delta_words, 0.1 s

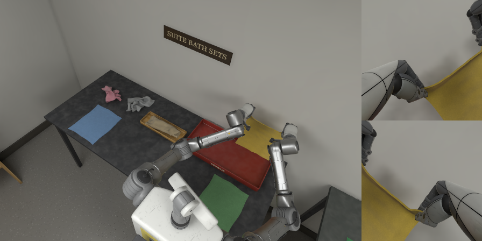R 673 1083 837, 22 87 45, 38 -50 78, 0, tips 17 39 135, 18 57 136, 7 48 68, -11 47 60. L 488 1082 961, 33 87 37, -58 50 -64, 0, tips 18 -46 135, 17 -59 137, 7 -48 68, -11 -47 60. Base. Camera 1433, 4 77 64, 100 -6 0

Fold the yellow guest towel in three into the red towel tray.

R right 11 down 17 away 11 tipaway 0t503524491i505476490m500500500r500499500 L right 11 down 16 away 12 tipaway 0t503476490i505526489m500500500r500500500 B500500500
